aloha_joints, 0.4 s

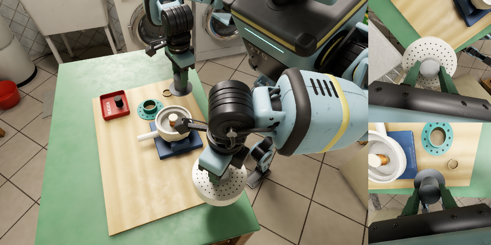R joints 140 29 -94 110 -72 89 -95, 442 -88 992, 1 0 -100, -9 -100 0, 43. L joints 154 38 -115 82 116 -91 150, 568 265 1047, 0 0 -100, -93 -36 0, 42. Torso joints 360. Base. Camera 752 424 1536, -32 -52 -80, -83 56 -4
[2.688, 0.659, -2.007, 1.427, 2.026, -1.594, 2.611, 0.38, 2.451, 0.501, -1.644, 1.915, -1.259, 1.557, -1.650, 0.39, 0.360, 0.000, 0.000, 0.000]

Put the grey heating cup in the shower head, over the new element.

[2.689, 0.659, -2.006, 1.428, 2.026, -1.594, 2.612, 0.29, 2.441, 0.272, -1.619, 1.551, -1.252, 1.619, -1.772, 0.38, 0.361, 0.000, 0.000, 0.000]
